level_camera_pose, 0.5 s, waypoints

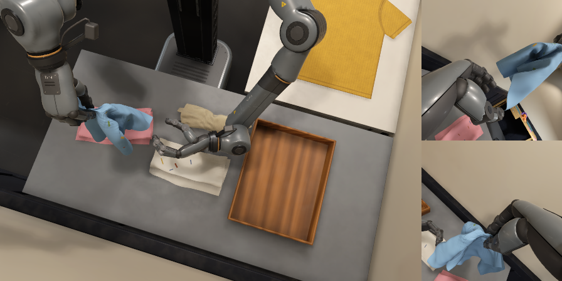R -269 654 201, 10 99 -1, -5 -1 -100, 0, tips 16 36 124, 24 53 125, 6 51 126, -13 48 121. L -138 877 209, -82 -8 57, 57 0 82, 44, tips 17 -17 123, 26 -77 125, 6 -77 124, -15 -77 121. Base. Camera 1165, 0 98 20, 100 0 0
R433664300510599499495499400000t500500500i500500500m500500500r500500500 L466719302418492557557500582044t500500500i500500500m500500500r500500500 B500500500

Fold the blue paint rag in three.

Rt504530487i499484493m500489495 L464719304418492557557500582044
